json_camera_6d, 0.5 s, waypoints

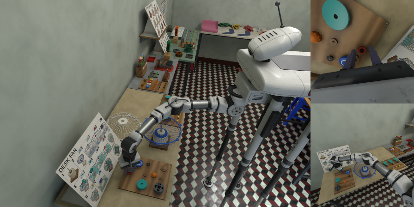R -146 382 1146, -6 78 62, -90 22 -37, 39. Base. Camera 1044, 5 -79 -61
{"arm": {"position": [-0.146, 0.382, 1.146], "rotation": [0.425, 0.582, -0.693, -0.903, 0.219, -0.370], "gripper": 0.039}, "base": [0.000, 0.000, 0.000]}

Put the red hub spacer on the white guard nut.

{"arm": {"position": [-0.148, 0.375, 1.154], "rotation": [0.037, 0.621, -0.783, -0.997, -0.028, -0.070], "gripper": 0.039}, "base": [0.000, 0.000, 0.000]}
